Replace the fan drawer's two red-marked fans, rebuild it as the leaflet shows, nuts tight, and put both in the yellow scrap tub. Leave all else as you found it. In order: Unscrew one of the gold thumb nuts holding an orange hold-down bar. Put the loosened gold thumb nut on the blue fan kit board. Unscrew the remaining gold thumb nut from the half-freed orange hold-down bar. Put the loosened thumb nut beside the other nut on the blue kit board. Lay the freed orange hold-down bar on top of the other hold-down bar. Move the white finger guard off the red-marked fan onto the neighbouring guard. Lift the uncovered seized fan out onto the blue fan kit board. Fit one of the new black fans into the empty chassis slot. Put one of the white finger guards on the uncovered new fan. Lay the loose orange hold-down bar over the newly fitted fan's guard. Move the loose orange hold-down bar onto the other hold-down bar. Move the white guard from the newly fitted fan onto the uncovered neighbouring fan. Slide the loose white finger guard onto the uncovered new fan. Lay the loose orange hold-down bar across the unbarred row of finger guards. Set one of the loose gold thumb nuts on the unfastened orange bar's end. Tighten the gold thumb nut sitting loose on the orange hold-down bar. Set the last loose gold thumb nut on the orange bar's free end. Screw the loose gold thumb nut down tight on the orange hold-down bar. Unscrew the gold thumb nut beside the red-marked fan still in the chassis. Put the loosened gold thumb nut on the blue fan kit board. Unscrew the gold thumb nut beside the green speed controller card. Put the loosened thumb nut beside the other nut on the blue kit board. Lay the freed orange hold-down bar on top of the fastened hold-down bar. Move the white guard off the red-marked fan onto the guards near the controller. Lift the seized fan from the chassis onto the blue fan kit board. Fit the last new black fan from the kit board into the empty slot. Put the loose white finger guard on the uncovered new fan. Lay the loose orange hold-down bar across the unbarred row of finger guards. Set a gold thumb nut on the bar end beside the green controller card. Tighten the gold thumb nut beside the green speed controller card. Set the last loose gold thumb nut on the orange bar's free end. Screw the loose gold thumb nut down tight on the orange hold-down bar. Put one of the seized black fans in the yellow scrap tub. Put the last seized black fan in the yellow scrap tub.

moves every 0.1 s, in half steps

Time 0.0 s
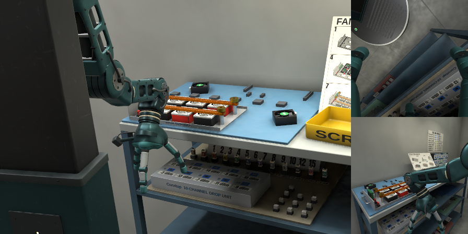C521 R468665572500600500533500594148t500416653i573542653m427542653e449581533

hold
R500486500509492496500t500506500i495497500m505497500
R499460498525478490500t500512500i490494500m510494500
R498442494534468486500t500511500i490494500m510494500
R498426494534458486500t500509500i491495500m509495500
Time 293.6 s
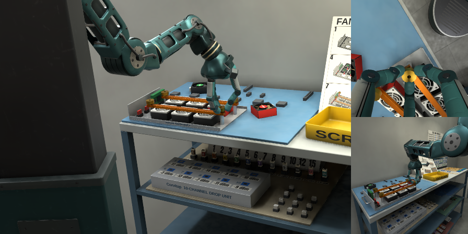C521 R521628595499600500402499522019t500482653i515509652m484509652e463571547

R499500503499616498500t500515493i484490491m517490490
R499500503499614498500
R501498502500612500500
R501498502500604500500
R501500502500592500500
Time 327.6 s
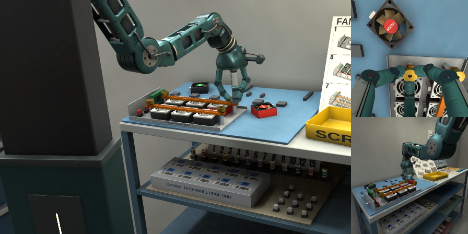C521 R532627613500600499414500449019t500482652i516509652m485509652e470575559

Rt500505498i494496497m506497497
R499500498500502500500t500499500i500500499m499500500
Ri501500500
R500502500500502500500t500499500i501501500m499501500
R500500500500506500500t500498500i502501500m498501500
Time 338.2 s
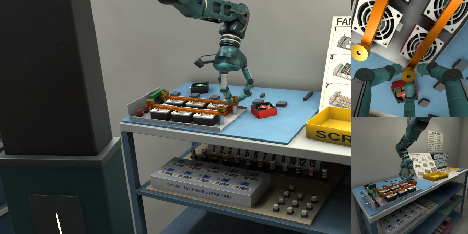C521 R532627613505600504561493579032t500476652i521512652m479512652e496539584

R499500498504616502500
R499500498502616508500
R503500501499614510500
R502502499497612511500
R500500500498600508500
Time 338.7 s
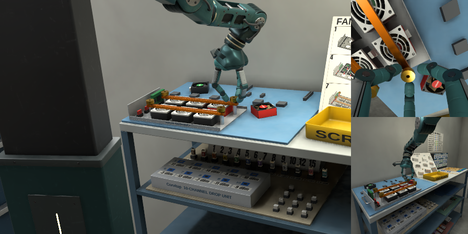C521 R533627613501600500599499488032t500476652i521512652m479512652e500544576

R496500498500588504500
R499498498500584500500
R499502498500594500500
R499502498500606500500
R499500498500614500500
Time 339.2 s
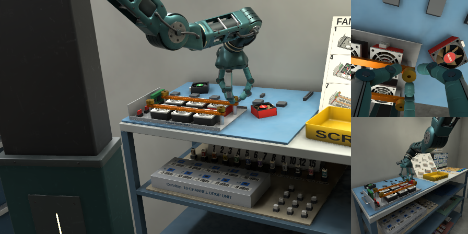C521 R532627613500600499555500417032t500476652i521512652m479512652e489563563

R497500499502616499500
R498500501501614497500
R498500501499614498500
R498500501500614500500
R498500501502604499500
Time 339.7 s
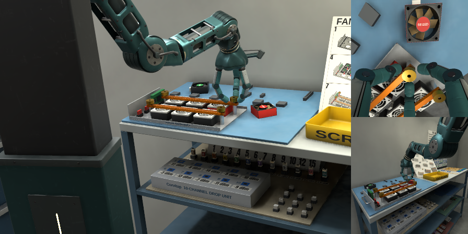C521 R532627613500600500457499410032t500476652i521512652m479512652e474574557

R499500503502564499500
R499500503502524499500
R500500500
hold
Rt500503500i498499500m503499500
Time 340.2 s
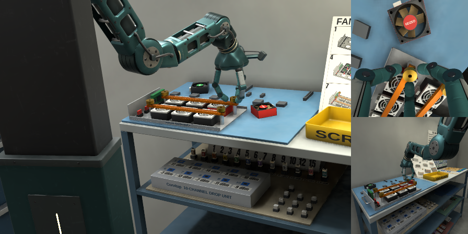C521 R532627613500600501440501420032t500476652i521512652m479512652e471575556

R500500500498498501500t500505500i496498500m504498500
R500500500497496502500t500505500
R502500499498496501500t500505500i496498500m504498500
R502500499500494500500t500505500i496498500m504498500
R499500498500492500500t500501500i496498500m501500500
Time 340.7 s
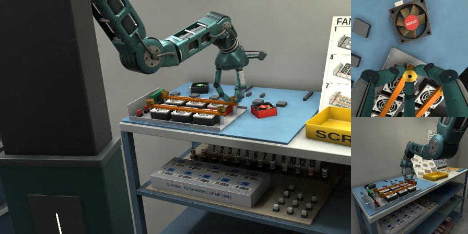C521 R532627613500600499443499418023t500482653i517510652m482510653e472575557

R499500498500482500500t500503499i497498499m504498498
R499502498498444501500t500507496i492495495m510494495
R500502500498404501500t500511495i489494494m513493494
R500500500501382502500t500511495i489494494m512493494
R500500500501378502500t500512494i488493493m513492493
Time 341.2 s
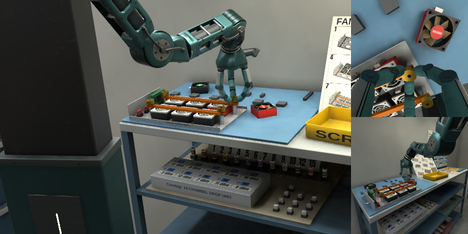C521 R532627613500600498499498400020t500482652i516509652m484509652e478571558

R503500501501376502500t500513494i487492493m514491492
R501500502501376502500t500514493i486492492
R501498502501376502500m515491492
R501498502501380502500m515491492
R500498500500396500500
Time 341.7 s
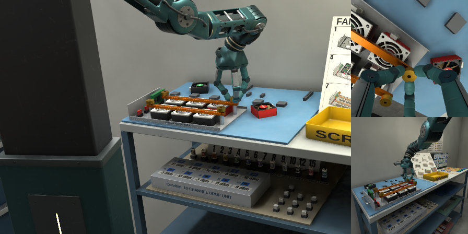C521 R532627613500600499593500464019t500482652i515509651m484509652e495555569

R500498500501414497500
R500498500502422496500t500513494i488492493m514491492
R499498498503414493500t500510496i491494496m510493495
R499498498502398492500i491494495m510493494e497458537
R497498499500390493500i491494496m509493495
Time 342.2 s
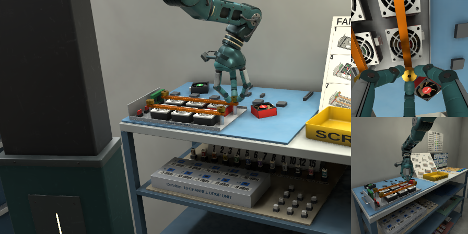C521 R532627613505600503590494544020t500482652i516509652m484509652e500540580

R498498501497392495500t500511495i490493494m510493494
R500500500496396498500t500513494i488492493m513491493
R500498500494394501500t500514493i487491492m514490491
R501498502490394503500i487491492m514490491
R501500502490408503500i487491492m514490491
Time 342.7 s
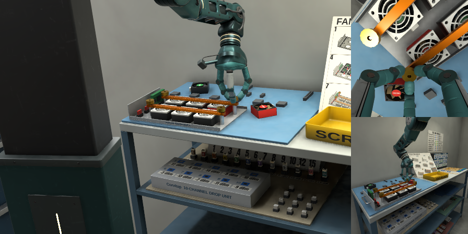C521 R532627613502600502524498597019t500482652i516509651m484509652e494540586

R500498500494422501500i487491493m514490492
R500498500498430501500t500512495i490492494m511491494
R500500500498424501500t500510496i492493496m508493496
R500500500500404500500i492493496m509492496
R500500500501386502500i492493495m509492495
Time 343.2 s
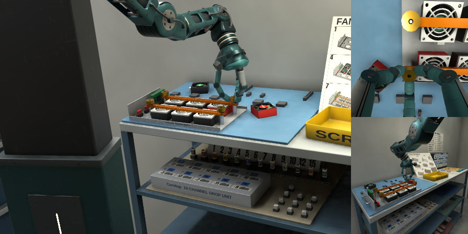C521 R532627613500600500443500582020t500482652i516509652m484509652e482558579

R500500500501378502500t500511495i491492495m509492495
R500500500500376500500t500512494i489491493m511491493
R499500498502376499500t500514494i488490493m513490493
R499500498500378500500t500514493i487490492m513489492
R502500499500382500500i487490492m513489492
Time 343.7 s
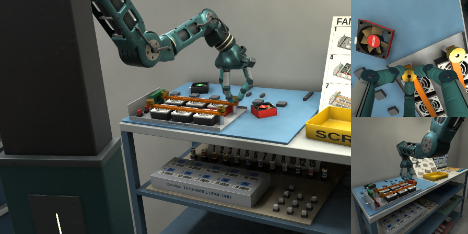C521 R532627613499600498401499486019t500482652i515509652m485509652e471573564

R502500499500396500500i488490492m513489492
R502498499502436499500i488490492m513489492
Ri488490492m513489492
Ri488490493m513489492
Ri488489493m513489492
Rt500510496i491492495m509492495
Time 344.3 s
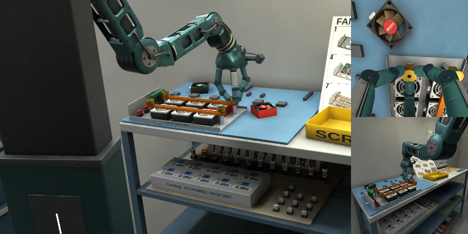C521 R532627613500600499414500449019t500482652i516509652m484509652e469575559

R502498499500502500500t500503499i497498499m503498499
R502498499500504500500t500499500i501500500m499500500
R500500500500508500500t500499500i501501500
R500500500500518500500t500498499i502501499m499501499
R500500500498556501500t500498499i502501499m499501499
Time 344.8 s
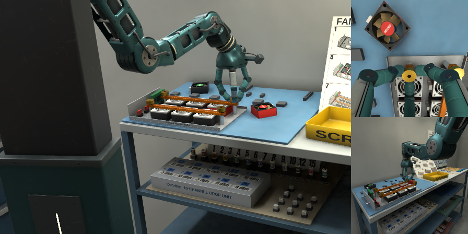C521 R532627613500600499410500456024t500480653i517510652m482510652e469575559

R500500500498594501500t500496500i503502500m497502500
R501500502500612500500t500497500i502501500m497502500
R499500503499614498500m498501500
R499500503499614498500t500499500i501501501
R501500502499616498500t500499500
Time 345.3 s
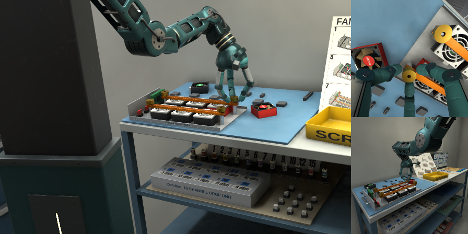C521 R532627613499600499417500555031t500476652i520512652m479512652e474568571

R501500502499616498500i502501501
R500498500499608498500
R502498499499584498500
R502500499500562500500
R500500500500550500500
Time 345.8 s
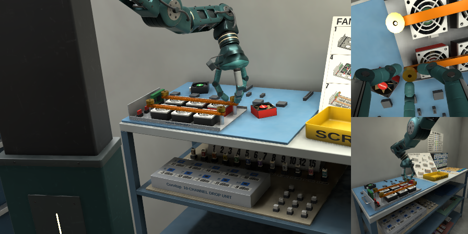C521 R533627613500600499480501598032t500475652i521512652m479512652e486552582

R500498500500546500500
R500498500502554499500e541426526
R499500498507578496500e541442510
R499500498510602494500e534468491
R498500497510614497500
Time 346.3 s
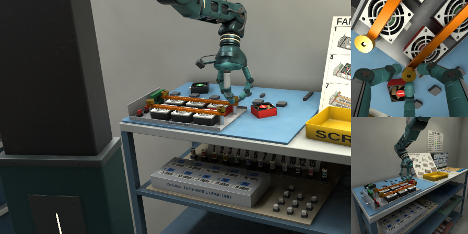C521 R532627613504600503548495588032t500475652i521512652m479512652e495539586

R499498498507614500500e528494474
R498500497504612502500
R502500499501610506500
R502500499499612510500
R503500501497610511500
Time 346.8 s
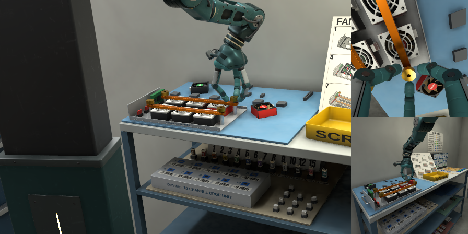C521 R533627613503600501599497515032t500475652i521512652m479512652e501541578

R500502500497596507500
R497500499499580503500
R496500498500574500500
R499500498500586500500
R500502500499602498500
